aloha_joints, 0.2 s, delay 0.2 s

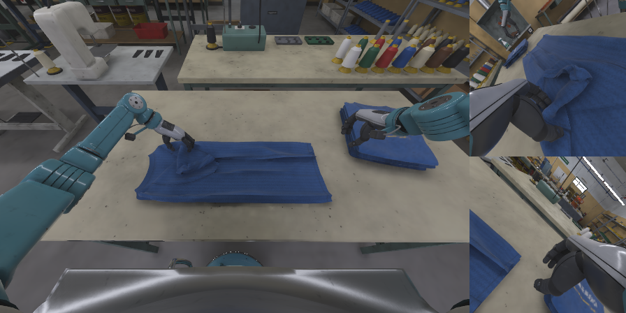R joints -25 140 -7 119 11 -18 129, 500 -376 152, 9 0 -100, 100 0 9, 36, tips 15 21 124, 21 72 125, 4 72 125. L joints 57 29 -39 61 82 -85 -77, 552 223 25, 0 1 -100, 0 100 1, 51, tips 15 -14 125, 21 -80 125, 4 -80 125. Torso joints 286. Base. Head 0 54. Camera 149 0 531, 58 0 -81, 0 -100 0
[1.003, 0.513, -0.683, 1.060, 1.437, -1.475, -1.341, 0.53, 0.015, -0.014, 0.125, 0.021, -0.080, 0.125, 0.004, -0.080, 0.125, -0.429, 2.439, -0.116, 2.072, 0.196, -0.306, 2.250, 0.37, 0.015, 0.021, 0.124, 0.021, 0.072, 0.125, 0.004, 0.072, 0.125, 0.286, 0.000, 0.000, 0.000, 0.000, 0.948]

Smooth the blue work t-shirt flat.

[1.000, 0.509, -0.684, 1.051, 1.435, -1.470, -1.350, 0.54, 0.015, -0.013, 0.125, 0.021, -0.080, 0.125, 0.004, -0.080, 0.125, -0.429, 2.439, -0.116, 2.072, 0.196, -0.306, 2.250, 0.38, 0.015, 0.020, 0.124, 0.021, 0.072, 0.125, 0.004, 0.072, 0.125, 0.286, 0.000, 0.000, 0.000, -0.002, 0.948]
